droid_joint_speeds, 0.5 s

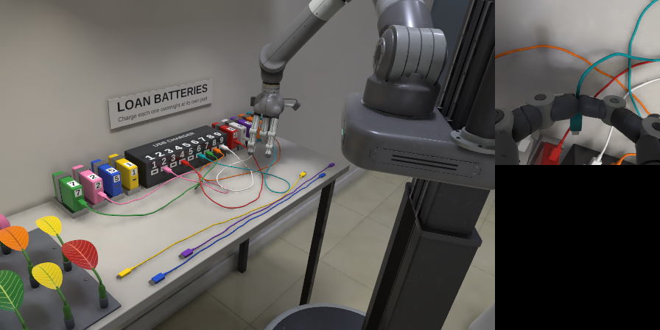R joints 82 57 41 111 134 -47 103, 379 -354 86, -4 5 -100, 8 100 5, 0, tips 0 -11 158, 30 104 173, 0 9 161, -30 94 176. Torso joints 869. Base. Camera 223 848 608, 16 -88 -46, -97 -22 8

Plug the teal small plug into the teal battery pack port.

[0.20, 0.15, -0.04, -0.49, 0.31, -0.25, -0.10, 1.00, 0.000, 0.000, 0.000, 0.000, 0.000, 0.000, 0.000, 0.000, 0.000, 0.000, 0.000, 0.000, -0.003, 0.000, 0.000, 0.000]
